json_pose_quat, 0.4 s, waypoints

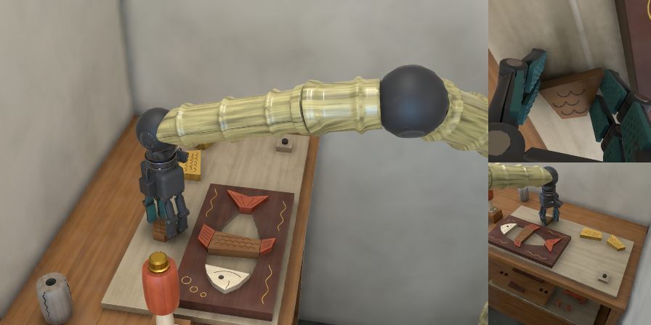R 841 -488 49, 0 0 -100, -31 95 0, 57. Base. Camera 1125 466 906, -36 -73 -58, -90 44 0
{"arm": {"position": [0.841, -0.488, 0.049], "rotation": [0.001, 0.155, -0.988, 0.000], "gripper": 0.057}, "base": [0.000, 0.000, 0.000]}

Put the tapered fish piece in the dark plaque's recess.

{"arm": {"position": [0.839, -0.487, 0.077], "rotation": [-0.001, 0.173, -0.985, -0.001], "gripper": 0.047}}
